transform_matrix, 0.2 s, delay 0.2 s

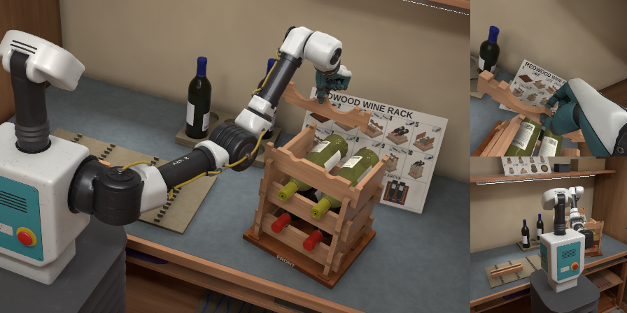R 623 -479 390, 5 -1 -100, 98 -21 5, 2, tips 15 34 124, 16 58 126, 7 44 66, -10 40 59, -20 38 56. Base. Camera -833 -660 1262, 77 21 -61, 34 -94 10
matrix: 0.212 0.976 0.048 0.623 0.977 -0.212 -0.010 -0.479 0.001 0.049 -0.999 0.390; gripper: 0.002; thumb: 0.015 0.034 0.124; index: 0.016 0.058 0.126; middle: 0.007 0.044 0.066; ring: -0.010 0.040 0.059; little: -0.020 0.038 0.056
base: 0.000 0.000 0.000

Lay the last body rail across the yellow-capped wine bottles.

matrix: 0.255 0.966 0.045 0.609 0.967 -0.254 -0.011 -0.517 0.001 0.046 -0.999 0.380; gripper: 0.000; thumb: 0.016 0.044 0.121; index: 0.018 0.048 0.122; ring: -0.010 0.040 0.058; little: -0.019 0.038 0.056
